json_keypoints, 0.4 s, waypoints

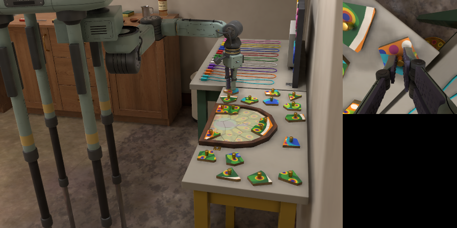R 650 230 31, 0 0 -100, -36 93 0, 10. Base. Camera 447 -1404 707, -4 90 -44, 100 2 -5
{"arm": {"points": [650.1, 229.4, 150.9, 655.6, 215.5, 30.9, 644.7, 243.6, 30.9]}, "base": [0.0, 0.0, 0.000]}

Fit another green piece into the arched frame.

{"arm": {"points": [649.9, 228.4, 162.9, 653.5, 219.3, 42.9, 646.3, 237.9, 42.9]}}
